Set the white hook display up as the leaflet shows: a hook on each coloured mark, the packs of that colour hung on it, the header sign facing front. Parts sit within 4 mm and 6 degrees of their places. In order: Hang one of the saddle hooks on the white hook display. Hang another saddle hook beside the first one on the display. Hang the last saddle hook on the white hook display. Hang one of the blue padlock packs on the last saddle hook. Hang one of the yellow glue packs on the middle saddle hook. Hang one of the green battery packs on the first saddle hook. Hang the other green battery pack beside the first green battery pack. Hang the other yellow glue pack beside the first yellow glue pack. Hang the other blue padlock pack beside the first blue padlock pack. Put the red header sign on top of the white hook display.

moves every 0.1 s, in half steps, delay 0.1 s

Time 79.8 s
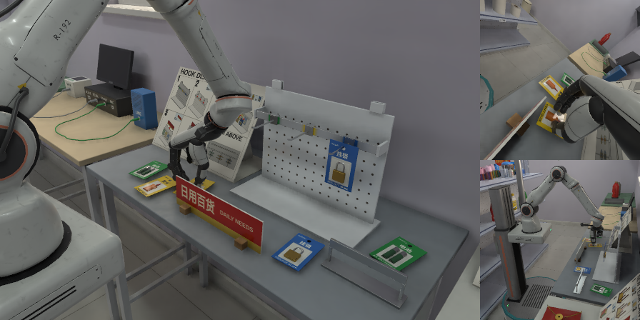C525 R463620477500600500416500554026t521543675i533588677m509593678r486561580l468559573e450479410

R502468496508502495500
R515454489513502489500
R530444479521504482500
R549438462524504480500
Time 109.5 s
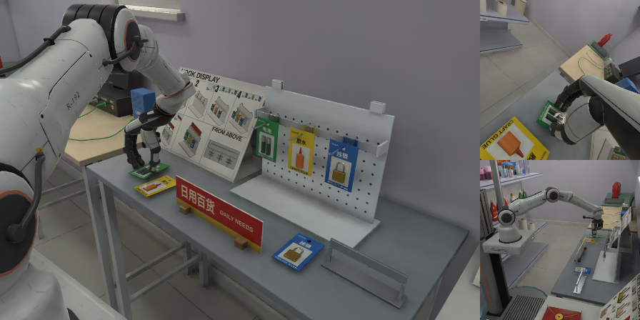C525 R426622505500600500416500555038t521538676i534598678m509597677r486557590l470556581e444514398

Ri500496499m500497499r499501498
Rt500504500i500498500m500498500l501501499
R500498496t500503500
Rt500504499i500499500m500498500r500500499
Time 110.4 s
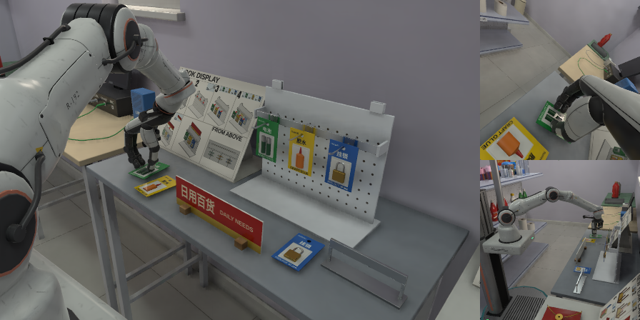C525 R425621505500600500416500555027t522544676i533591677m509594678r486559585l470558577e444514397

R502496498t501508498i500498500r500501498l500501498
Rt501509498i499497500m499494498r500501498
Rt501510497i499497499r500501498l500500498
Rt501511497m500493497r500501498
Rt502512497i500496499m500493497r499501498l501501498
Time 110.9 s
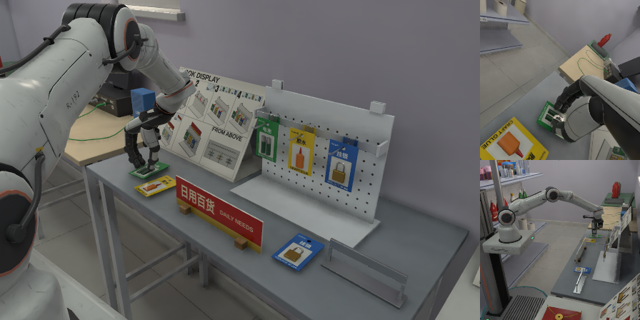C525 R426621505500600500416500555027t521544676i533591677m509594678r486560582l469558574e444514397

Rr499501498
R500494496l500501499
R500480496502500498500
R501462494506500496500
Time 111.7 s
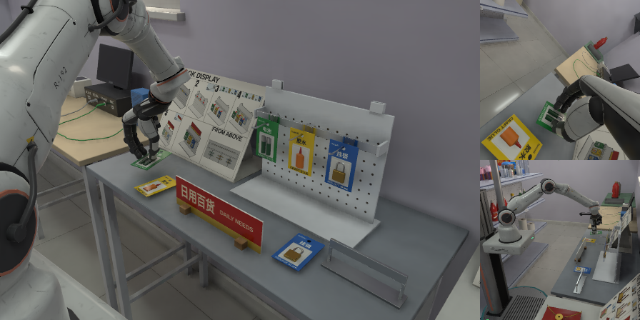C525 R431609501512598516417501556027t521544676i533591677m509594678r485561580l468559573e443492387

R557454441526504478500
R561464437524502478500
R555474441520502480500
R548484450517502485500
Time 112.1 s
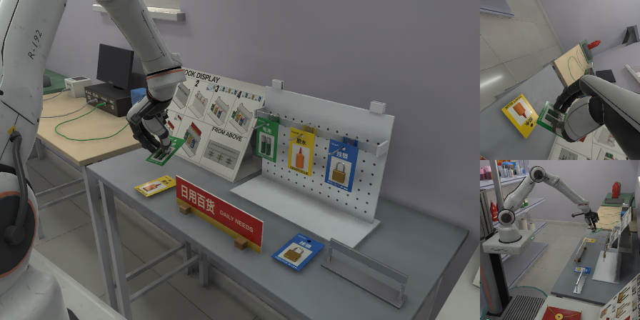C525 R444600489527590534419502559027t521544676i533591677m509594678r485561580l468559573e443475371

R544490454515502485500
R543490458513502485500
R541490458515502487500
R537494461515502487500
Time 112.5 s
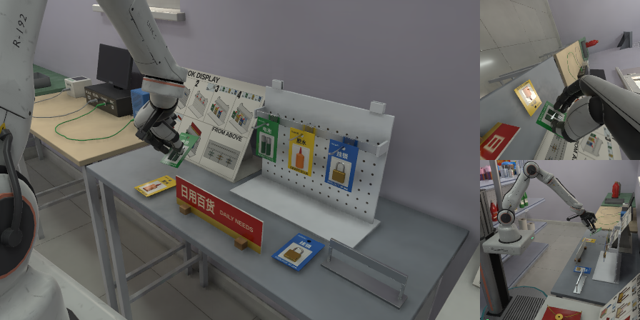C525 R454597481536582544421503561027t521544676i533591677m509594678r485561580l468559573e444469362

R539494461515502485500
R541492460517502485500
R543492458519502484500
R547492458523504482500
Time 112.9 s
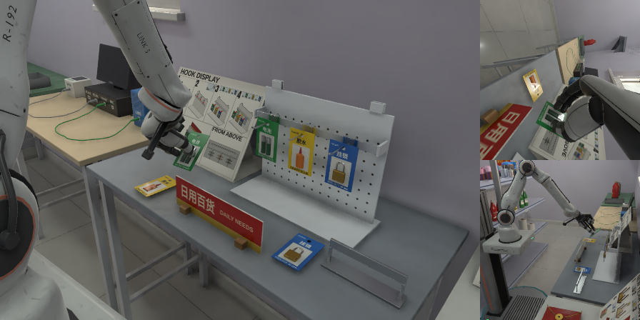C525 R463595472545571554422503562027t521544676i533591677m509594678r485561580l468559573e445465356

R552492454524504478500
R558492449526504476500
R558492451528504476500
R556494455528506476500
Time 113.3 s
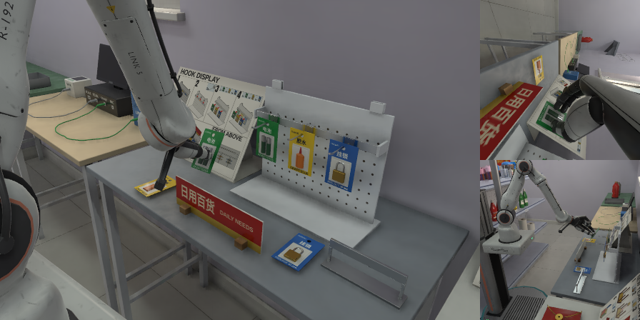C525 R476593463557551565424502565027t521544676i533591677m509594678r485561580l468559573e449464354

R557494457528506476500
R555492459528504476500
R553494461528504476500
R548494468526504478500
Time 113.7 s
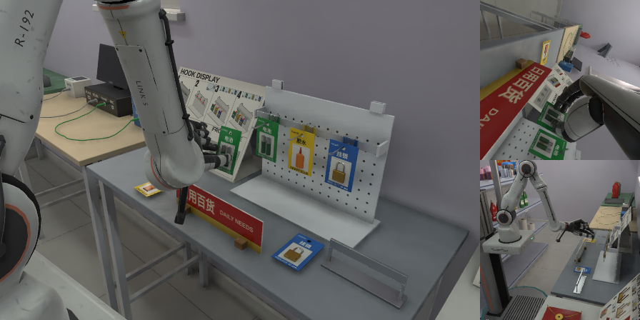C525 R488590454566526571426501568027t521544676i533591677m509594678r485561580l468559573e457469359

R538496477521504482500
R529496492515502489500
R525498510507502493500
R519498516
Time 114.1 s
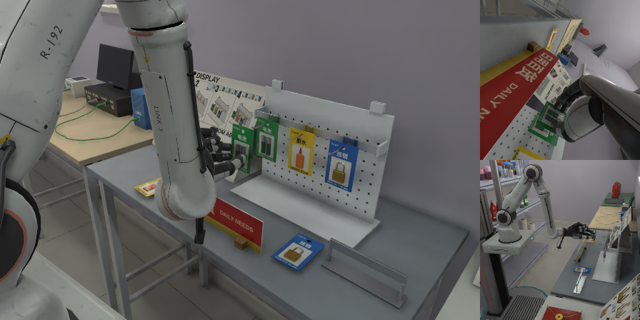C525 R496589452569512572428500569027t521544676i533591677m509594678r485561580l468559573e464475363

R509498511
hold
hold
hold
hold
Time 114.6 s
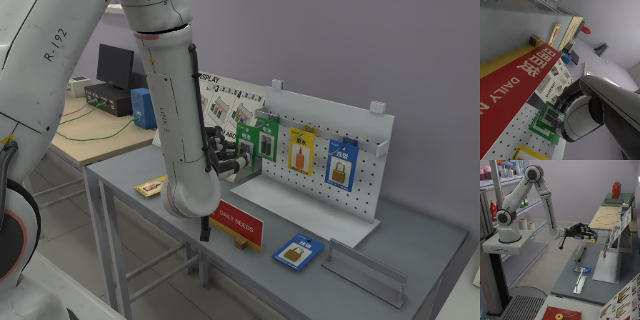C525 R497589454569512571428501569027t521544676i533591677m509594678r485561580l468559573e464475363

R504494502502498504500
R511490507500498506500
R513492509
R509496509500500502500
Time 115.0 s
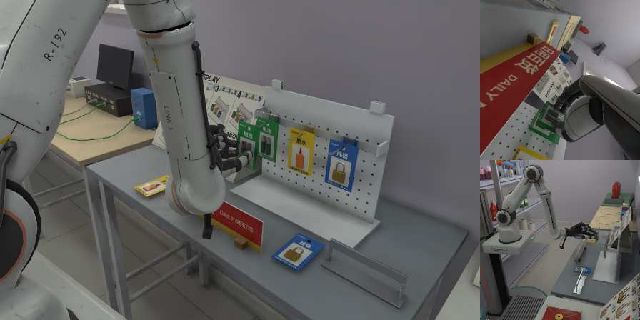C525 R499588455568514572427499569027t521544676i533591677m509594678r485561580l468559573e465475362

R507500507
R509500507
R509500507
R509502507502500500500
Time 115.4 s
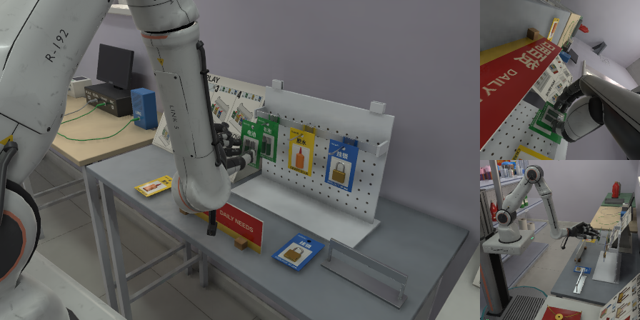C525 R501588458568514572427498569027t521544676i533591677m509594678r485561580l468559573e465476363

R513504511504500498500
R517506517507500493500
R520506518509500491500
R520504518509500491500
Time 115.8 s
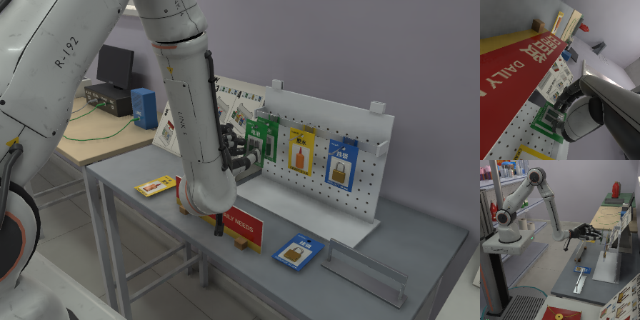C525 R504589462568508573427498569027t521544676i533591677m509594678r485561580l468559573e469480367

R519504516509500491500
R515506513509500491500
R509506507
R504504502r500500499
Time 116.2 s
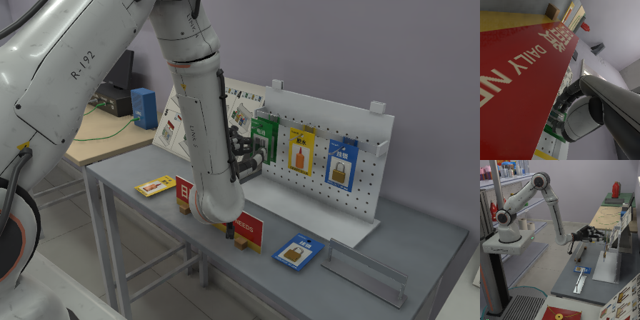C525 R508591465569500573427498569027t521544676i533591677m509594678r485561580l468559573e472486371

Rt501507498i500499499m500496498r500499502l501499502
Rt501496500i500505500m500501499r500498506l501499505
R500498498t500489501i500509501m500505500r500497511l502496508
Rt500488501m500506501r500498506l501497508
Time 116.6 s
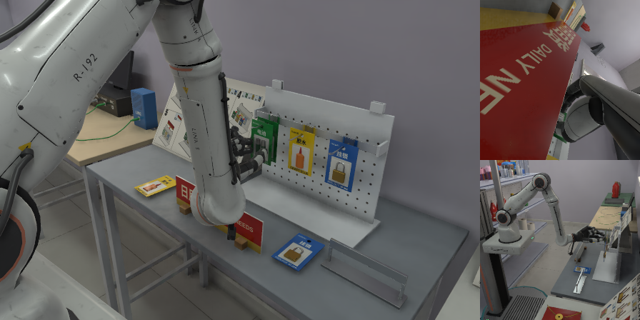C525 R508591465569500573427498569034t522540676i533596677m509596677r485558587l469557578e472487372

Rr500500503
Rm500501500r500500503
Rl501500502
Rr500500503
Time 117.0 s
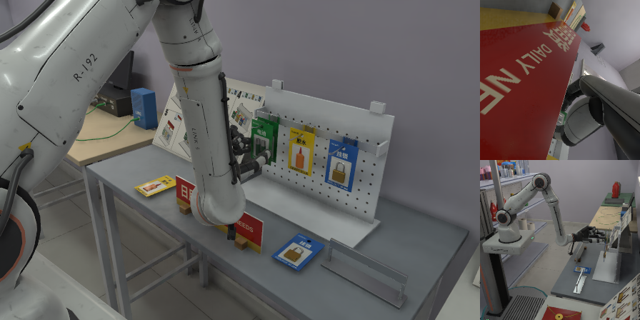C525 R508591465569500573427498569046t521533676i533600678m509600678r486558592l470555584e472487372

Rr500499502
hold
hold
R480498478t500498500i500503500m500503500
R465498461498500502500
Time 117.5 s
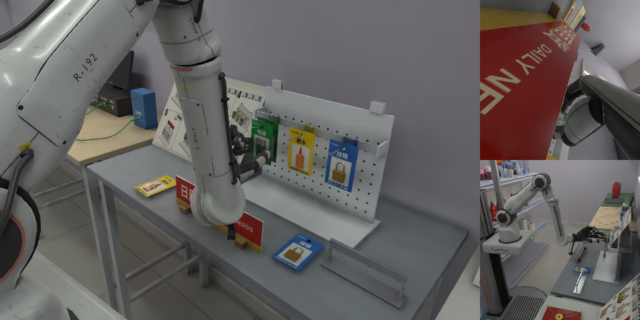C525 R506591464569500573427498569047t521532676i533600678m509601678r486557594l470555584e472486371

R465496471491500509500
R477494492481500518500
R476492504476500524500
R469494509474500524500
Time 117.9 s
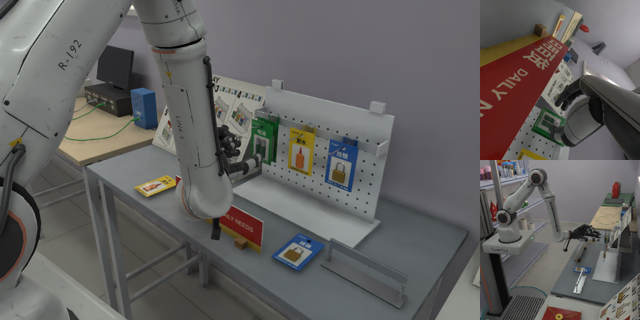C525 R500591461568517572427498569051t521531676i533602678m509603678r486557594l470555584e465477366

R463494511474500524500
R459496513472500526500
R457494516472500528500
R455494518474500526500
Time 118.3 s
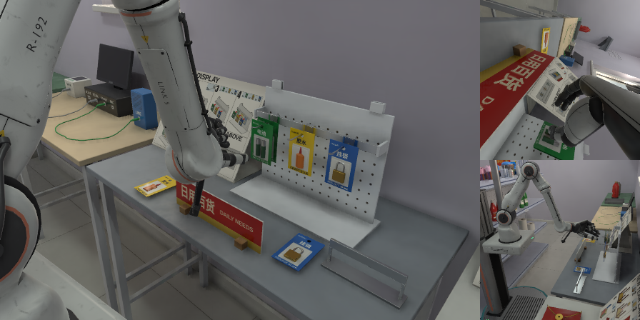C525 R491592464562543565428498570051t521531676i533602678m509603678r486557594l470555584e456468358

R453496520474500526500
R452498522474500526500
R448496524474500526500
R446498525474500526500
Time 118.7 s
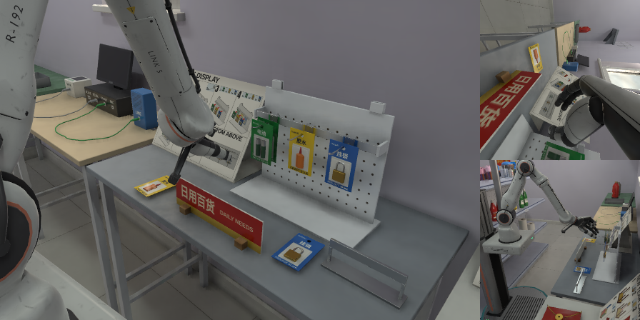C525 R479594469552566554429499570051t521531676i533602678m509603678r486557594l470555584e450465355

R446498527478500524500
R446500527480500522500
R442508523480500522500
R432516524480500522500
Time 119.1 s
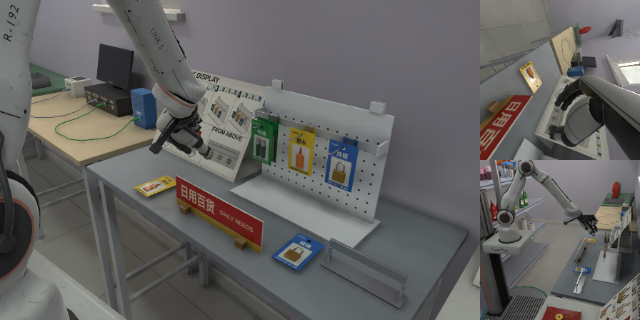C525 R466595474540582541430499571051t521531676i533602678m509603678r486557594l470555584e447466358

R425526520480500522500
R427530516480500522500
R431534512480500524500
R435534511478500526500
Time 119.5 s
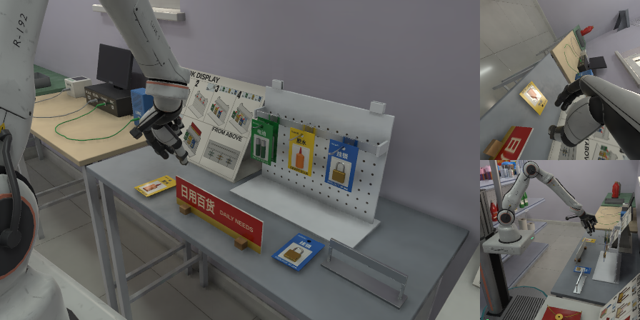C525 R450603478527593527430500571051t521531676i533602678m509603678r486557594l470555584e444471366

R443532511476500526500
R453526510476500526500
R464524507476500526500
R478516504480500522500
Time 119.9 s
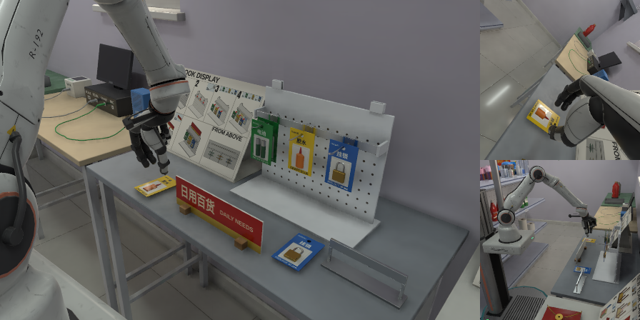C525 R438610480509599508430501571051t521531676i533602678m509603678r486557594l470555584e445480376

R490510503485502517500
R496514500491502513500
R500524498
R500518498
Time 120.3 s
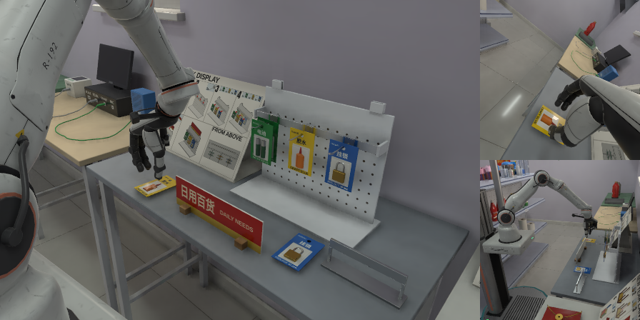C525 R436615480500600499430501572051t521531676i533602678m509603678r486557594l470555584e447485381

hold
hold
hold
hold
R502500496
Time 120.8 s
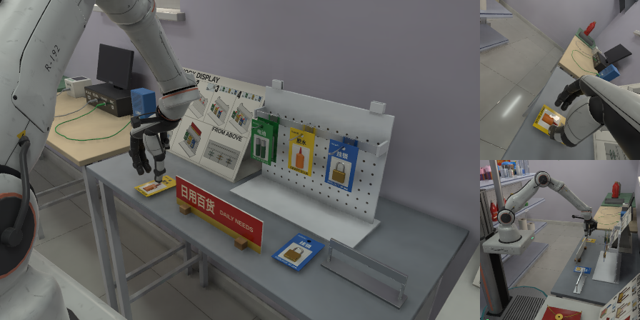C525 R436615480500600500430500572051t521531676i533602678m509603678r486557594l470555584e447485381

R502506496
R502516498
R502524498
R502524498
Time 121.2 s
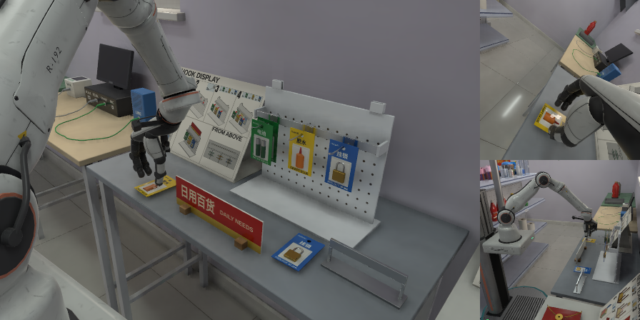C525 R436619480500600500430500572051t521531676i533602678m509603678r486557594l470555584e447487382

R502518498
hold
R500500496
hold
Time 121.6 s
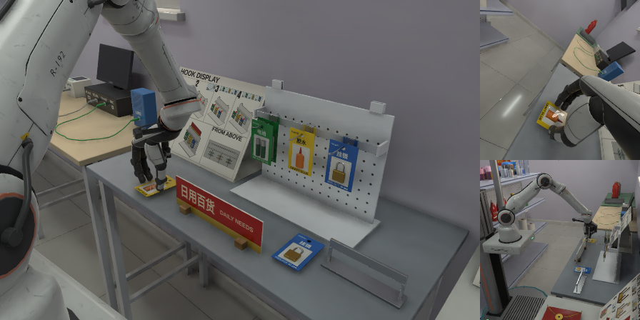C525 R436622480500600500430500572051t521531676i533602678m509603678r486557594l470555584e448489383

R500498498t500503500i500497500m500498500
Rt500505500i500495500m500495500
Rt500505500i500495500
Rt500504500i500495500m500495500
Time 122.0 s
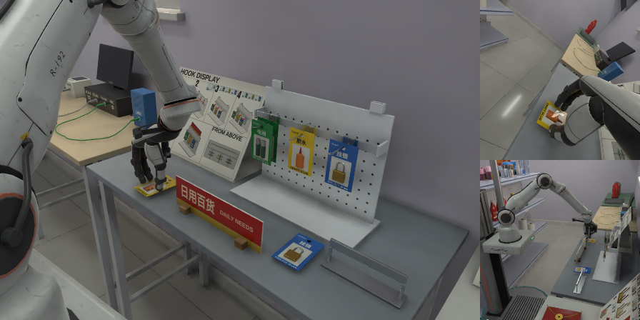C525 R436622480500600500430500572042t521535676i533598678m509599678r486557594l470555584e448489384

Rt500499500i500499500m500495500
Rm500495500
Rt500504499i500497499m500500499r500500499
Rt501509499i500496499m500500499r500501497l500501498
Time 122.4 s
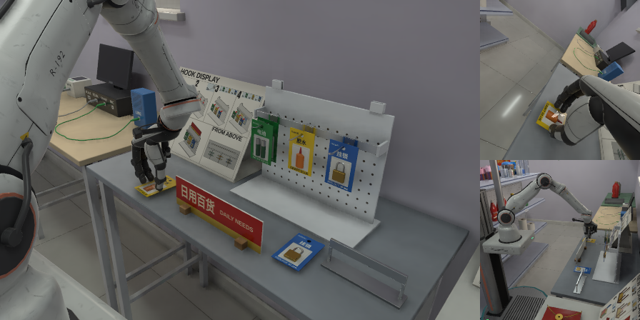C525 R436622480500600500430500572040t521534676i533596678m509595678r486557594l470555584e448489384

Rr500500496l500501497
Rt500505499m500499500r500500496l500501497
Ri500497500m500498500r500501497l501500497
R500498498t500503500r500501498
